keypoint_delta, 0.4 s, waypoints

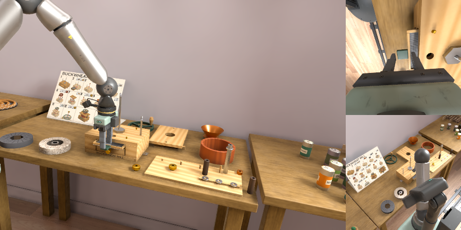R -222 417 890, 0 100 1, 21 -1 98, 42. Base. Camera 499, 3 30 95, 99 -10 0

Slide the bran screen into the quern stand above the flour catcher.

R492492462
